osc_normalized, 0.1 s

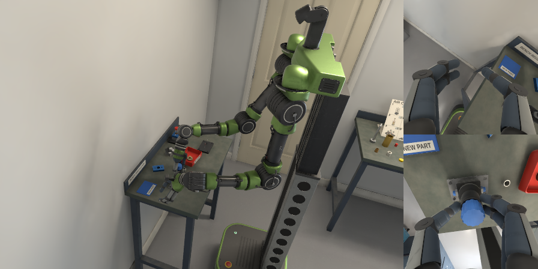R 545 112 972, 0 -7 -100, -8 -99 7, 33, tips 0 -26 144, 12 25 146, -12 25 147. L 535 380 1037, 60 21 -77, 45 -88 11, 40, tips 0 29 145, 12 -28 146, -12 -28 146. Base. Camera 173 1297 2094, 18 -80 -57, -96 -27 9

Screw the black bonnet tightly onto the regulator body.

[0.004, 0.002, 0.083, -0.001, 0.000, 0.048, 0.28, 0.000, -0.041, 0.006, 0.000, 0.038, 0.000, 0.000, 0.035, 0.000, 0.000, 0.000, 0.000, 0.000, 0.000, 0.000, 0.37, 0.000, 0.000, 0.000, 0.000, 0.000, 0.000, 0.000, 0.000, 0.000, 0.000, 0.000, 0.000]
